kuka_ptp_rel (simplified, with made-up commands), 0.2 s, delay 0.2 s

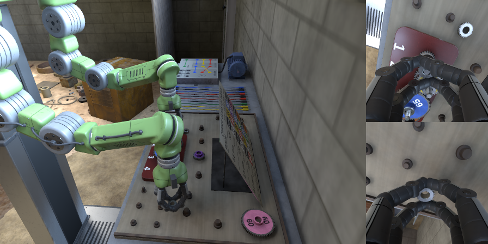R joints 7 -1 58 49 129 130 103, 547 -271 62, 3 -7 -100, 92 38 0, 0, tips 20 -5 144, 18 5 144, -18 2 144, -18 -5 144. L joints -15 -16 77 48 126 140 -20, 486 92 94, 0 0 -100, 95 32 0, 0, tips 19 -3 139, 18 -10 147, -18 0 143, -18 9 146. Torso joints 759. Base. Camera 653 -767 656, -11 84 -53, 99 11 -4

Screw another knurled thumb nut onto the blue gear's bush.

R: PTP_REL {A1 -1.33, A2 -3.41, A3 5.76, A4 -0.97, A5 0.11, A6 1.05, A7 -19.09}
R: SET_thumb({thumb_x -0.1, thumb_y -22.7, thumb_z 16.5})
R: SET_index({index_x 0.0, index_y 33.2, index_z 26.6})
R: SET_middle({middle_x 0.0, middle_y 34.5, middle_z 27.2})
R: SET_ring({ring_x 0.0, ring_y -32.7, ring_z 26.5})
L: PTP_REL {A1 -0.08, A2 -0.12, A3 0.11, A4 0.06, A5 -0.07, A6 0.06, A7 0.03}
L: GRIP(46.0)
L: SET_thumb({thumb_x -0.2, thumb_y 4.9, thumb_z 0.6})
L: SET_index({index_x 0.0, index_y -2.9, index_z 0.2})
L: SET_middle({middle_x 0.0, middle_y -5.1, middle_z 0.6})
L: SET_ring({ring_x 0.0, ring_y 2.0, ring_z 0.7})
